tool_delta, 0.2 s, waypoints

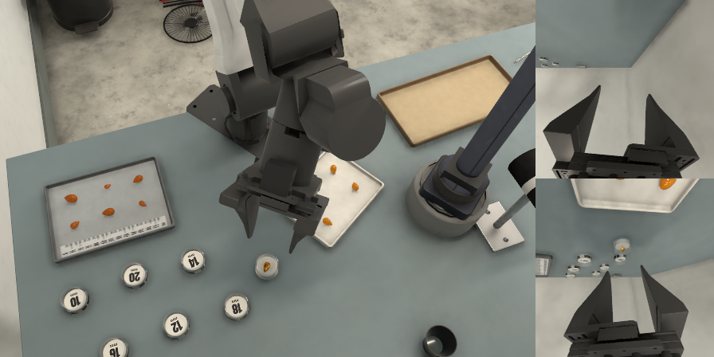R 16 516 219, -24 73 -64, 93 -1 -36, 50. L 303 415 -71, -74 54 -40, 35 -21 -92, 75. Camera 581, 2 87 50, 100 -2 0

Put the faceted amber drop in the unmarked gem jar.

R496500457501500500501
